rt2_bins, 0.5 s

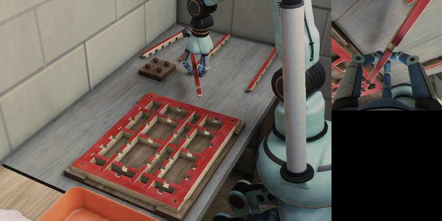R 327 -84 92, 2 0 -100, -85 -52 -2, 16, tips 0 -18 146, 12 9 145, -12 9 145. Base. Camera -245 1161 889, 40 -71 -58, -87 -49 0

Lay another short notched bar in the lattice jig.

0 119 223 128 130 125 185 253 128 128 128 128 128 128 128 128 128 128 128 128
